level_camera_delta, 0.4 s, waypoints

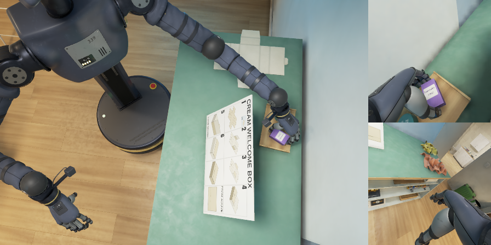R -429 973 -31, 0 100 0, 55 0 -84, 96, tips 15 -12 123, 21 106 124, 4 106 125, -13 107 122, -28 104 102. L 351 1092 261, -10 98 -14, -81 0 59, 70, tips 15 -3 125, 21 -88 125, 4 -89 126, -12 -89 122, -27 -92 108. Base. Camera 1121, -5 96 29, 100 5 0

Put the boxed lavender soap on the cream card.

R500500500 L500500500500501500483t500492500i500504500m500503499r500504500l500508501 B500500500
